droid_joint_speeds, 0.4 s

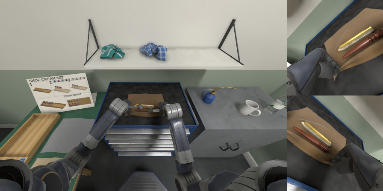R joints -25 14 11 108 -11 -83 11, 488 -116 983, 4 0 -100, 100 0 4, 0, tips 13 49 120, 17 55 125, 3 52 124, -13 49 122, -28 51 109. L joints 31 31 -63 102 7 -85 37, 505 103 977, 0 0 -100, -100 0 0, 0, tips 15 -39 125, 21 -51 126, 4 -50 125, -13 -46 122, -28 -49 109. Torso joints 686. Base. Head 0 46. Camera 114 0 1549, 70 0 -72, 0 -100 0

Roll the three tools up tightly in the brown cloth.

[0.03, 0.19, 0.01, -0.07, 0.01, -0.20, -0.07, 1.00, 0.000, 0.000, 0.000, 0.000, 0.000, 0.000, 0.000, 0.000, 0.000, 0.000, 0.000, 0.000, 0.000, 0.000, 0.000, -0.05, 0.07, 0.05, 0.02, 0.05, -0.08, 0.01, 1.00, 0.000, 0.000, 0.000, 0.000, 0.000, 0.000, 0.000, 0.000, 0.000, 0.000, 0.000, 0.000, 0.000, 0.000, 0.000, 0.000, 0.000, 0.000, 0.000, 0.00, 0.00]
